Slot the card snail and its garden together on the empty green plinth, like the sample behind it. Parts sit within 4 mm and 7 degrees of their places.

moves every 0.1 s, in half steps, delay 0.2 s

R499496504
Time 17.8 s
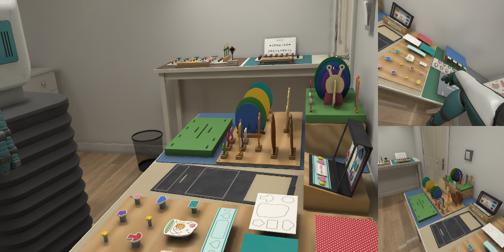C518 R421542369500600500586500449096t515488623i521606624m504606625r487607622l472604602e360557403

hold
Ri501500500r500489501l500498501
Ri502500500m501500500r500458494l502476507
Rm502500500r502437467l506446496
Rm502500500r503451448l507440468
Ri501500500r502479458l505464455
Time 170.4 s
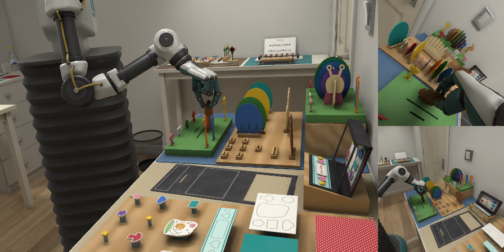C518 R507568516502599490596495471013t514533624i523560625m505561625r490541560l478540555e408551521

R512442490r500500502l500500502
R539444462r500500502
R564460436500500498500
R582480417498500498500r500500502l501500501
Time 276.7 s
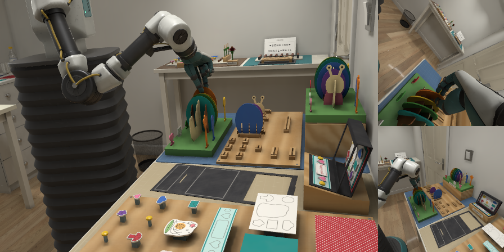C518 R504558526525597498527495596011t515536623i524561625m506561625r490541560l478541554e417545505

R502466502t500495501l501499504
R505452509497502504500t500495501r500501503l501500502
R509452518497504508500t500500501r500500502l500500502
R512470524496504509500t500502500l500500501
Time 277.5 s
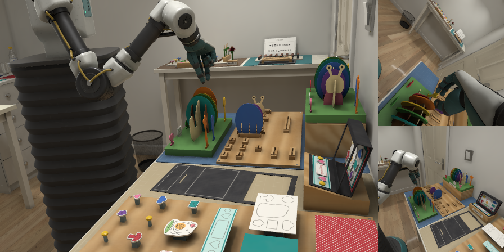C518 R506552530520598494529500596013t515532624i524561625m506561625r490541565l478539560e425544512

hold
hold
hold
hold
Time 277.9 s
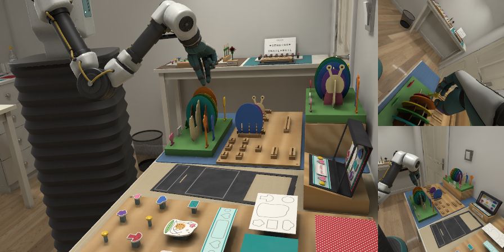C518 R506552530519598494529500596013t515533625i524561625m506561625r490540566l478539560e425545513

hold
R499498504
R497500504
R497502506
R497504506
R497506504
R497508504
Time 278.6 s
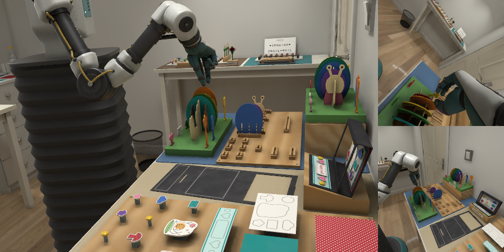C518 R506553530519598494529500596013t515533625i524561625m506561625r490540566l478539560e425545514

R498510502
R500510502
R500510502t501500500
R500510502
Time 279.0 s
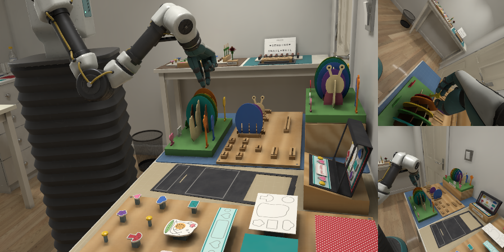C518 R505555530519598494529500596013t514533624i524561625m506561625r490540566l478539560e424546514

R500510502
R500510502
R497510504t501499500
R497510504
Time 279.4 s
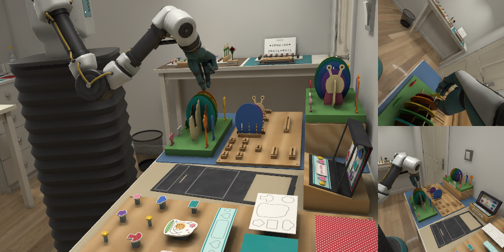C518 R506557530519598494529500596012t515534624i524561625m506561625r490540566l478539560e423546515

R500510502
R500510502
R500508502
R500498502
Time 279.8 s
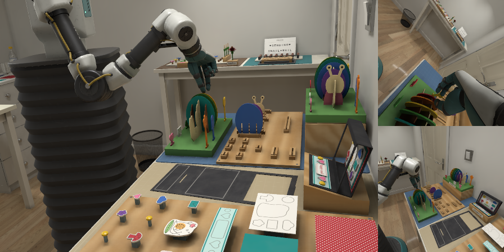C518 R505559530519598494530500596012t515533624i524561625m506561625r490540566l478539560e422546515

R500496502
hold
hold
hold
